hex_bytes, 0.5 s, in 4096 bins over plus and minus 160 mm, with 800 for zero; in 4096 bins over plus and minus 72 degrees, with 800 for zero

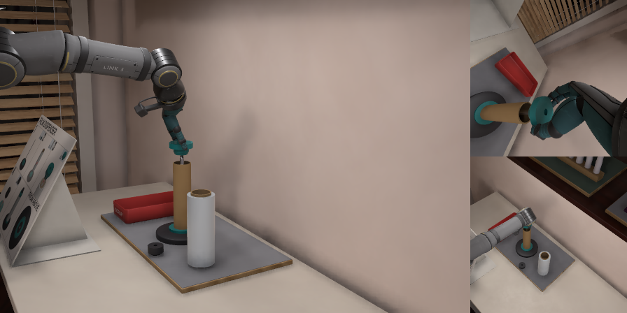R -123 239 1192, 35 93 11, -30 0 95, 48, tips 13 9 105, 18 70 105, 3 69 105. Base. Camera 1241, 0 22 98, 100 -1 0

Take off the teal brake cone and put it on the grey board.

B9D9837037908086D2977800800800800800800800800800800800800
